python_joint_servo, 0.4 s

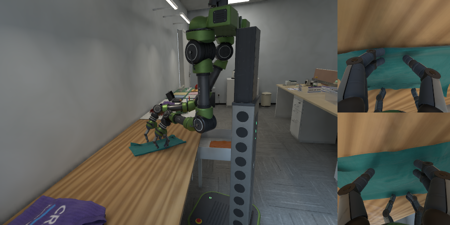R joints -24 19 68 28 -56 146, 549 57 815, -12 7 -99, -61 -79 2, 85, tips 0 -52 145, 12 51 147, -12 51 147. L joints -26 -9 100 -39 -76 -102, 432 127 807, 6 -4 -100, 68 73 1, 38, tips 0 29 145, 12 -27 147, -12 -27 146. Torso joints 698. Base. Camera -282 1171 1411, 50 -82 -27, -86 -50 -6
right.servo_j([-0.427, 0.329, 1.179, 0.484, -0.983, 2.547])
right.gripper.move(0.085)
right.move_thumb(0.000, -0.052, 0.145)
right.move_index(0.012, 0.051, 0.147)
right.move_middle(-0.012, 0.051, 0.147)
left.servo_j([-0.445, -0.160, 1.741, -0.677, -1.328, -1.772])
left.gripper.move(0.038)
left.move_thumb(0.000, 0.029, 0.145)
left.move_index(0.012, -0.027, 0.147)
left.move_middle(-0.012, -0.027, 0.146)
torso.move(0.698)
base.move(0.000, 0.000, 0.000)

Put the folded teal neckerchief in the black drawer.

right.servo_j([-0.428, 0.329, 1.177, 0.484, -0.980, 2.545])
right.gripper.move(0.086)
left.servo_j([-0.446, -0.160, 1.729, -0.679, -1.319, -1.763])
left.gripper.move(0.039)
left.move_index(0.012, -0.027, 0.146)
left.move_middle(-0.012, -0.028, 0.146)
